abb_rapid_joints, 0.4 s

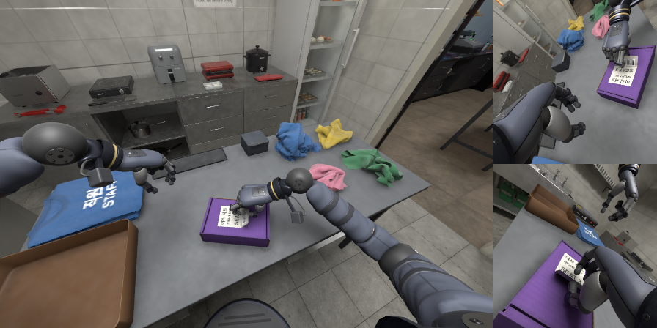R joints 30 33 -41 115 80 -66 -36, 406 -10 916, -1 32 -95, 5 94 32, 7, tips 19 31 106, 18 61 108, 6 44 65, -10 42 57, -22 41 52. L joints 84 74 -74 128 88 -63 11, 439 214 1053, 0 0 -100, -71 71 0, 28, tips 15 -25 124, 23 -69 125, 6 -68 126, -10 -40 66, -22 -39 60. Torso joints 703. Base. Camera 132 -6 1418, 72 -5 -70, -7 -100 0
T_ROB_R: MoveAbsJ [29.6,32.8,-40.9,115.3,79.7,-65.8,-35.6], vmax, fine, tool0;
T_ROB_R: g_MoveTo 6.8;
T_ROB_R: Set_thumb [19.3,30.6,106.4];
T_ROB_R: Set_index [17.9,61.0,107.9];
T_ROB_R: Set_middle [6.4,43.8,64.5];
T_ROB_R: Set_ring [-9.7,41.9,57.4];
T_ROB_R: Set_little [-21.8,40.8,52.4];
T_ROB_L: MoveAbsJ [84.0,73.5,-74.0,128.1,88.2,-62.7,10.9], vmax, fine, tool0;
T_ROB_L: g_MoveTo 28.3;
T_ROB_L: Set_thumb [15.2,-25.3,124.4];
T_ROB_L: Set_index [23.5,-68.8,125.2];
T_ROB_L: Set_middle [5.9,-68.3,125.6];
T_ROB_L: Set_ring [-9.9,-40.1,65.8];
T_ROB_L: Set_little [-21.5,-39.1,59.6];
Set_torso [703.3];
Set_base [0.0,0.0,0.0];

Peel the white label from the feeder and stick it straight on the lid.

T_ROB_R: MoveAbsJ [36.1,29.9,-46.3,115.0,72.6,-73.0,-26.7], vmax, fine, tool0;
T_ROB_R: g_MoveTo 69.8;
T_ROB_R: Set_thumb [10.8,-18.3,120.0];
T_ROB_R: Set_index [14.6,95.4,125.4];
T_ROB_R: Set_middle [6.4,43.5,73.9];
T_ROB_R: Set_ring [-9.6,40.9,63.5];
T_ROB_R: Set_little [-21.2,39.4,58.1];
T_ROB_L: MoveAbsJ [83.9,73.3,-74.0,127.7,88.2,-62.6,10.7], vmax, fine, tool0;
T_ROB_L: g_MoveTo 28.4;
T_ROB_L: Set_thumb [15.3,-24.9,124.4];
T_ROB_L: Set_index [23.4,-68.9,126.0];
T_ROB_L: Set_middle [5.9,-68.4,125.7];
T_ROB_L: Set_ring [-9.9,-40.1,65.9];
T_ROB_L: Set_little [-21.3,-39.1,59.7];
